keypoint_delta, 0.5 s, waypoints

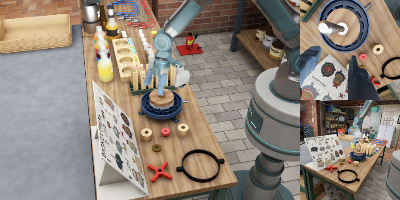R 34 850 1061, -6 100 -7, 70 -1 -72, 68. Camera 1034, -1 65 76, 100 1 0

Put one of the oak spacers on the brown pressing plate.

R452617356525501525505503509
